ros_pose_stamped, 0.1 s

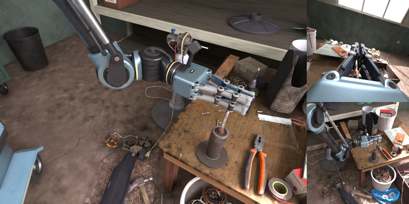R 25 -918 236, -76 -65 0, -65 76 0, 5. Camera -251 -660 530, 72 -15 -68, -20 -98 0
pose: {position: {x: 0.0255, y: -0.9178, z: 0.2362}, orientation: {x: 0.245, y: -0.665, z: 0.247, w: 0.661}}
gripper: {position: 0.0045}

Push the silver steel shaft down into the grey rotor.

pose: {position: {x: 0.0254, y: -0.9178, z: 0.2362}, orientation: {x: 0.245, y: -0.665, z: 0.247, w: 0.661}}
gripper: {position: 0.0000}
